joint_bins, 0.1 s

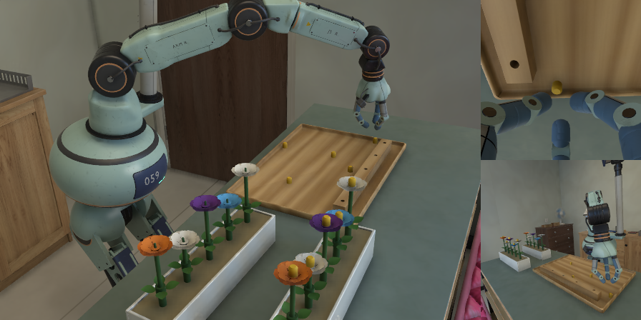R joints -33 58 46 3 62 -114, 564 417 78, 4 17 -99, -83 55 6, 21, tips 0 -18 147, 16 9 147, -16 10 147. Torso joints 274. Base. Camera 918 -985 699, -44 77 -46, 87 48 -3

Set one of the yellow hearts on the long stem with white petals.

126 136 117 127 131 127 38 128 128 128 128 128 128 128 128 128 128 128 128 128
